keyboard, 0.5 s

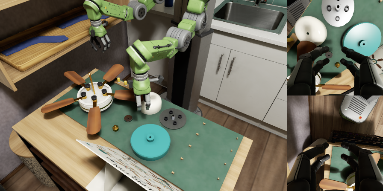R -267 648 1084, 0 100 0, 89 0 -45, 31, tips 18 -24 146, 18 23 146, -18 23 146, -18 -23 146. L -25 650 629, 1 100 0, 17 0 -99, 31, tips 19 23 146, 18 -23 147, -18 -23 147, -18 23 146. Base. Camera 786, -2 69 72, 100 3 0

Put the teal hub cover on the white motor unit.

L> d22 f36 s81 e36
